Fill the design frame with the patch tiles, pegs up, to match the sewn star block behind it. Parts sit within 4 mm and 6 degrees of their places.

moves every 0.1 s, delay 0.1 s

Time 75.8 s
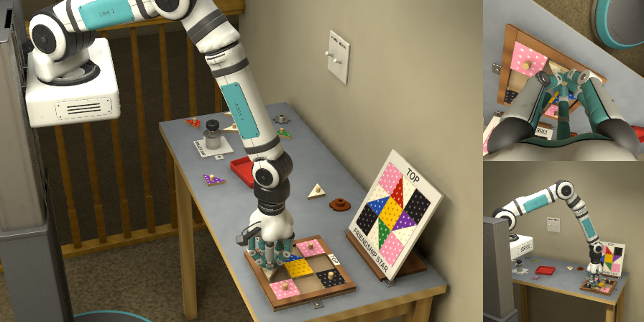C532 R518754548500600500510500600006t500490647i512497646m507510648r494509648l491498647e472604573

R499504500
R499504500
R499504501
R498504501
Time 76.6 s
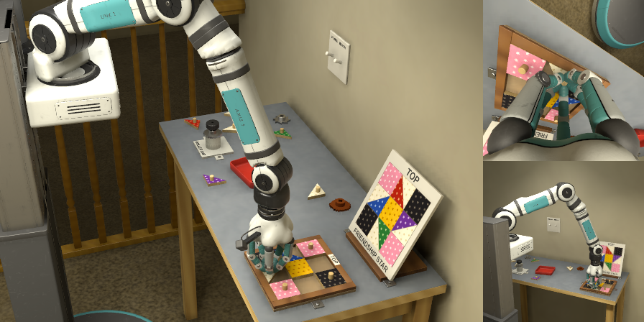C532 R518757548500600500511500599006t500490647i512497646m507510648r494509648l491498647e473606572

hold
Rt501513492r511486489l515506490
hold
Rt500507496i492503495m494492495r506493495l508503495
Rt500500501i499500500m500499500r500500501l501500500
R499501501t500499500i501500500m500501500r500501500l499500500
Rm500501500r500501500
Rt500499499i500500499m500501499r499501499l499500499
Ri501500499
Rt500496499i505499499m503504499r497505499l495499499
Rt500495499i506498499m503505499r496506499l493498499
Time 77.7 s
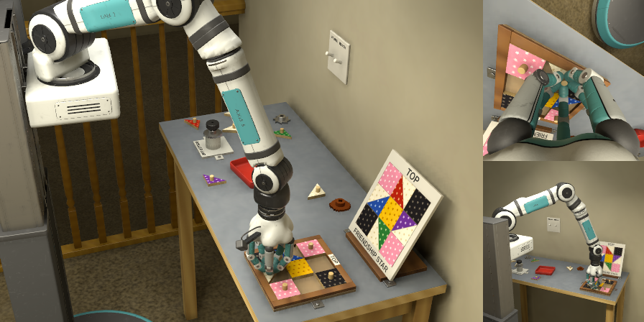C532 R518757548500600500510500599010t500487647i514496647m509511647r493510647l489497647e473606572

R499499500t500497500i502499501m501502500r497503500l496499500
R499492500t500495500i503499501m502504500r497504500l495498500
R499483501499501499500t500494500i504498501m502504500r497504500l495498500
R500475504498501496500t500492500i508497500m504506500r496506500l493497500
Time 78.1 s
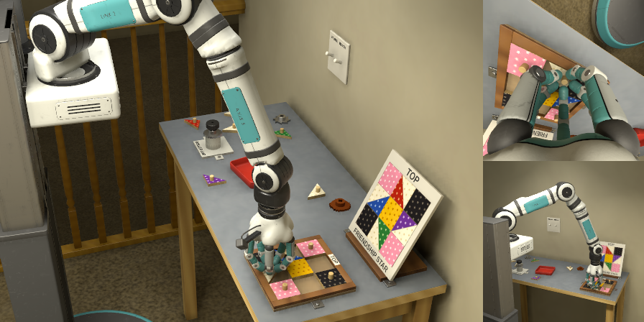C532 R518755548500600500511500599021t500482646i519494647m511515646r489515646l483495646e472606573

R503471509497501493500r496505500l493498500
R507472519495501489500i504499500
R512476528493501485500i501500500
R515482533493499482500i499500500
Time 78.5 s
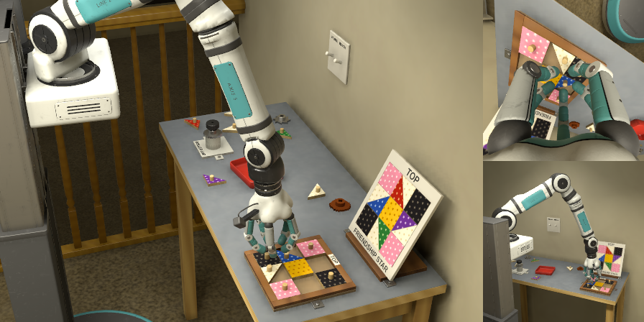C532 R521744554513599494513505599034t500475647i525492647m514520647r485520646l476493646e469594577

R515487534494498481500
R514492534495498480500
R515495536496499480500
R517496540499500479500
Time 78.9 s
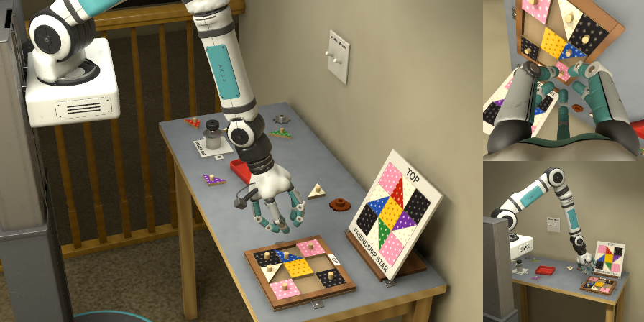C532 R528739568541590486513510599034t500475647i525492647m514521647r485520646l475492646e468587587

R518498543502500479500
R521499549506501485500
R523499555509501493500
R522499552510501503500
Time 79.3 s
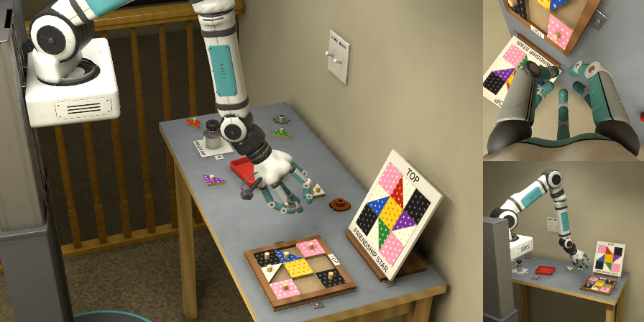C532 R538738588561578489516501599034t500475647i524492647m514521647r485520646l475492646e473591598

R518499544509501512500
R515498537507500516500
R513498534505499517500
R512500531503498517500
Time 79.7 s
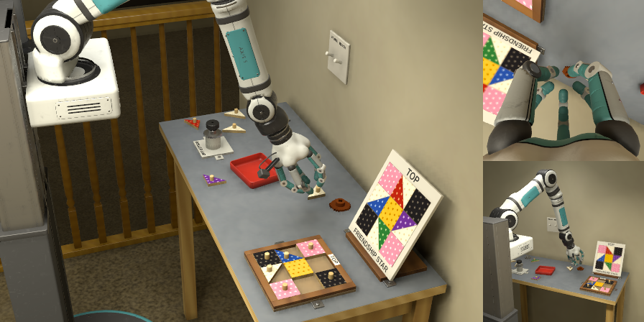C532 R545739608547588498517493598034t500475647i524492647m515521647r485520646l475492646e474590609

R511501530502498517500
R510503530501499517500
R509504530501500516500
R509507527501501514500
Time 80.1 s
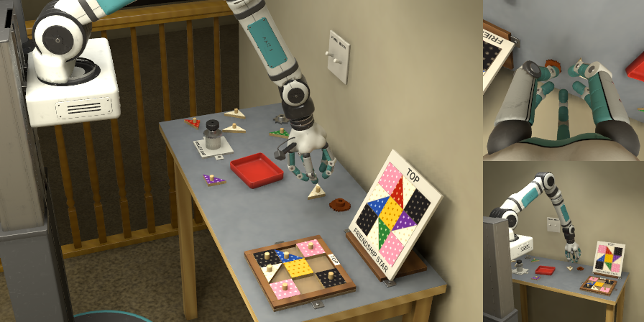C532 R550740621523597501517495598034t500475647i524492647m514521647r485520646l475492646e477594616

R508509524500501513500
R506512519500501511500
R504514515500501508500
R502515509500500505500
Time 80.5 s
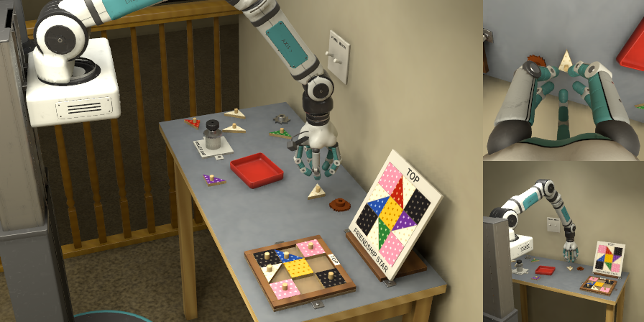C532 R553745631505600500520499598034t500475647i524492647m514521647r485520646l475492646e481605621

R501514504500500504500
R500511501
R499508500
R499504499
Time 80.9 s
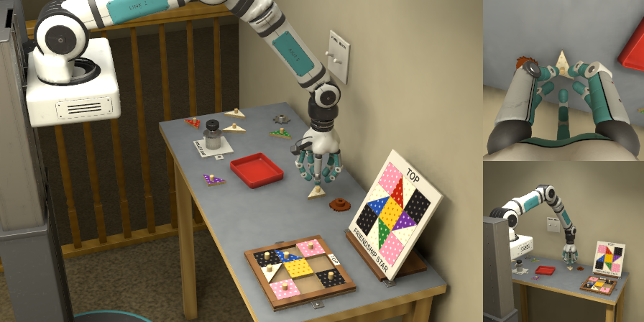C532 R553751633500600500520500598034t500475647i524492647m514521647r485520646l475492646e484613623

hold
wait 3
R499499498
hold
hold
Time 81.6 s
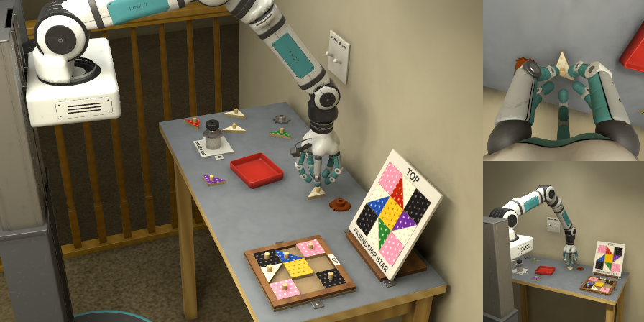C532 R553752633500600500520500598034t500475647i524492647m514521647r485520646l475492646e484614623

hold
R499499499
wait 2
R499506499t500503500i497501500m498497500r502498500l503500500
R500513498500501500500t500505500i495502500m497496500r503497500l504501500
R500516498t500505500m497496500r503497500
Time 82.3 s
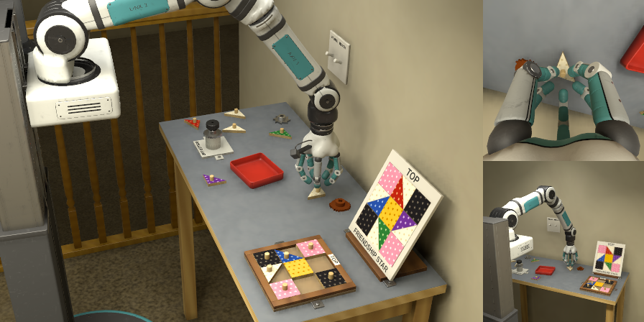C532 R553754633500600500520500598032t500476647i523492647m514520647r486520646l476492646e485614623

R500513499t500505500i495502500m497495500r503496500l504501500
R498509499t500505500i495502500m497495500r502496500l504501500
R499503499t500505500i495502500m497495500r502496500l504501500
R499501499t500505500i495502500m497495500r503496500l504502500
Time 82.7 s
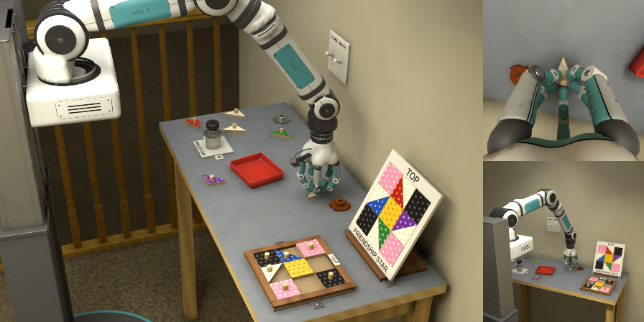C532 R553759632500600500521500598020t500483647i518495647m510514647r489516647l481494646e486619623

Rt500505500i494502500m496495500r503496500l504502500
Rt500505500i494501500m496495500r503496500l505502500
Rt500505500i494502499m496495499r503496500l505501500
Rt500500499i494502499m499499499r503496500l505501500
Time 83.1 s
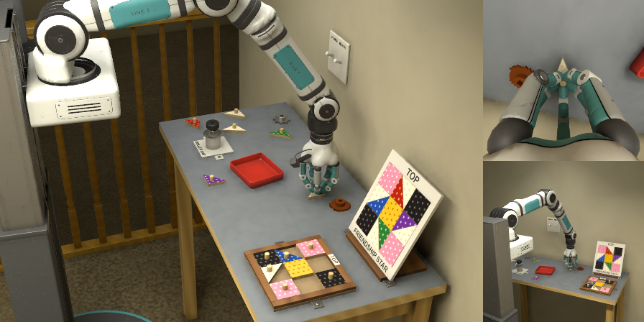C532 R553759632500600500521500598010t500488647i512496648m507510648r492511647l486496647e486620623

Rt500500499i492502501r501499500l505501500
Rt500504498i494502498m497495497r502497498l503501498
Rt500509496i491503493m493490494r506492494l509503494
Rt500513494i486505488m490485490r510487490l514504490
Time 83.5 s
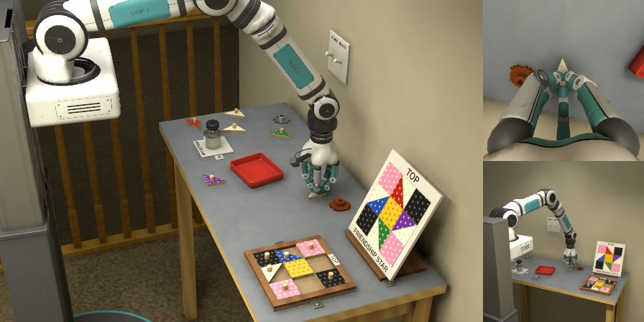C532 R553759632500600500521500598009t500488647i510497649m507510647r492511648l487496648e486620623

Rt500513493i484505487m489485489r511486489l516505489
Ri484504489l515505490
Ri484503490r510487490
Ri485503491
R499498499
R499490499
